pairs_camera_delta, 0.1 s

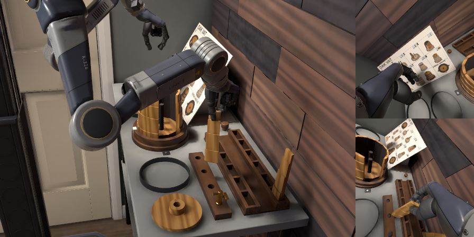R 103 -12 1037, -2 87 49, 46 -43 78, 5, tips 14 37 124, 24 55 126, 6 57 125, -10 42 56, -22 42 51. L -82 -265 1366, -2 87 50, -95 14 -28, 24, tips 15 -27 125, 24 -66 126, 6 -66 125, -10 -40 66, -22 -39 60. Base. Camera 703, 3 -87 -50

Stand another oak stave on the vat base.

R: position x=-18 y=-13 z=+21 rotation rx=+0.2 ry=-7.8 rz=-4.4 grip=-5 thumb thumb_x=+2 thumb_y=+18 thumb_z=-7 index index_x=-2 index_y=-9 index_z=-4 middle middle_x=+0 middle_y=-7 middle_z=-3 ring ring_x=+0 ring_y=+0 ring_z=+1 little little_x=+1 little_y=-1 little_z=+1 | L: position x=+0 y=+0 z=+0 grip=+1 thumb thumb_x=+0 thumb_y=+0 thumb_z=+0 ring ring_x=+0 ring_y=+0 ring_z=+0 little little_x=+0 little_y=+0 little_z=+0 | base forward=+0 left=+0 turn_left=+0.0
